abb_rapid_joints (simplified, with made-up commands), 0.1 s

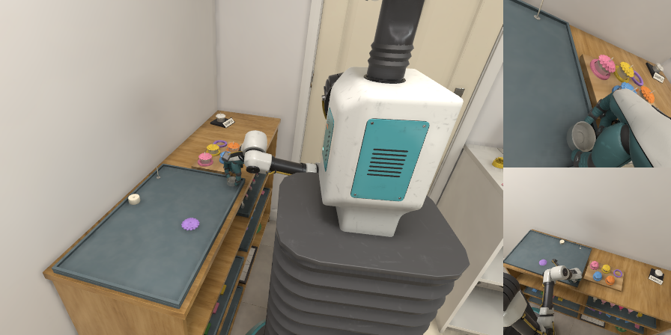R joints -16 21 125 -11 -83 55, 337 -368 33, 1 -2 -100, 71 -70 2, 25, tips 15 19 124, 15 74 126, 7 44 71, -10 40 63, -21 40 57. Torso joints 358. Base. Camera 171 539 650, 9 -85 -52, -99 -13 4
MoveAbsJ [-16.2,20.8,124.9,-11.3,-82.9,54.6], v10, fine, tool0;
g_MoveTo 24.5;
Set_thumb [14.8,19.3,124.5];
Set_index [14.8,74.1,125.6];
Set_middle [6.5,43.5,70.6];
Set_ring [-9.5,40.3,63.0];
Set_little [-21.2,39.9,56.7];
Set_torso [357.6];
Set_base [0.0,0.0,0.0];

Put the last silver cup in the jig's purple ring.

MoveAbsJ [-15.8,21.7,126.2,-10.5,-84.6,54.7], v60, fine, tool0;
g_MoveTo 9.9;
Set_thumb [14.8,22.4,124.2];
Set_index [15.0,71.1,125.3];
Set_middle [6.5,43.5,71.1];
Set_ring [-9.5,41.0,62.6];
Set_little [-21.0,40.0,56.6];
Set_base [0.0,0.2,0.0];
